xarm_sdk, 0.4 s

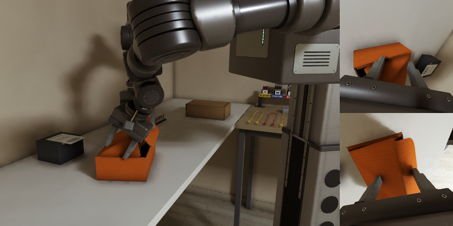R 463 -100 936, -4 1 -100, -97 23 4, 75. L 533 23 906, 42 -30 -86, 78 -36 51, 55. Base. Camera 494 782 1191, -15 -96 -23, -99 15 0
right.set_servo_cartesian([462.5, -100.5, 936.2, 177.4, 0.0, -103.1])
right.set_gripper_position(581)
left.set_servo_cartesian([533.0, 22.9, 906.4, 149.2, 4.4, 62.3])
left.set_gripper_position(427)
base.move(0.0, 0.0, 0.0)

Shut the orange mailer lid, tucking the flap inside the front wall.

right.set_servo_cartesian([476.9, -104.3, 913.5, 185.4, 0.2, -103.5])
right.set_gripper_position(578)
left.set_servo_cartesian([534.2, 23.0, 903.0, 149.7, 4.2, 62.3])
left.set_gripper_position(434)
